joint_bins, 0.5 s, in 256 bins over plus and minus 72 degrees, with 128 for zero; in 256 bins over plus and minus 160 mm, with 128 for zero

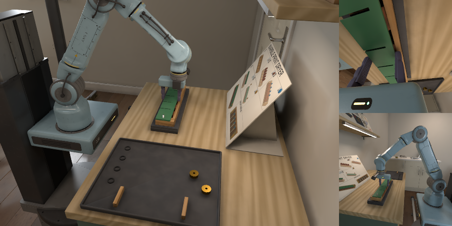R joints -11 23 -2 110 -13 55 84, 511 71 60, 0 0 -100, 100 -1 0, 55. Torso joints 354. Base. Camera 655 -872 575, -16 84 -53, 98 20 2

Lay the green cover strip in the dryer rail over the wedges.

128 129 128 127 127 129 128 240 128 128 128 128
